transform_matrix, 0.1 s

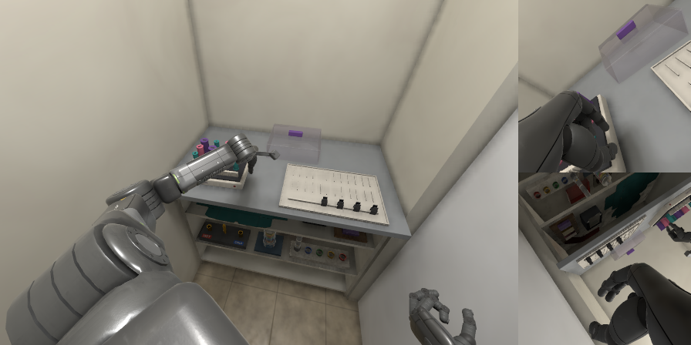R 433 -112 162, 99 -13 0, 12 90 -42, 37, tips 15 20 124, 23 73 126, 7 73 125, -10 40 66, -21 39 60. L 506 535 116, 9 12 -99, -81 -57 -14, 9, tips 15 -29 124, 15 -64 125, 6 -43 73, -10 -41 65, -22 -40 58. Base. Head 44 41. Camera 51 61 657, 55 52 -65, 69 -72 0
right matrix: -0.055 0.117 0.992 0.433 -0.413 0.902 -0.129 -0.112 -0.909 -0.416 -0.002 0.162; gripper: 0.037; thumb: 0.015 0.020 0.124; index: 0.023 0.073 0.126; middle: 0.007 0.073 0.125; ring: -0.010 0.040 0.066; little: -0.021 0.039 0.060
left matrix: 0.584 -0.806 0.094 0.506 -0.811 -0.574 0.117 0.535 -0.040 -0.145 -0.989 0.116; gripper: 0.009; thumb: 0.015 -0.029 0.124; index: 0.015 -0.064 0.125; middle: 0.006 -0.043 0.073; ring: -0.010 -0.041 0.065; little: -0.022 -0.040 0.058
base: 0.000 0.000 0.000
head: 0.764 0.710

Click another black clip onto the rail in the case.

right matrix: -0.055 0.116 0.992 0.433 -0.412 0.902 -0.129 -0.112 -0.909 -0.416 -0.002 0.162; gripper: 0.038; index: 0.023 0.074 0.126; ring: -0.010 0.040 0.065; little: -0.022 0.039 0.059
left matrix: 0.574 -0.809 0.124 0.534 -0.818 -0.563 0.118 0.476 -0.026 -0.169 -0.985 0.113; thumb: 0.015 -0.030 0.124; index: 0.015 -0.063 0.125; middle: 0.006 -0.044 0.074; ring: -0.010 -0.041 0.066; little: -0.021 -0.040 0.059
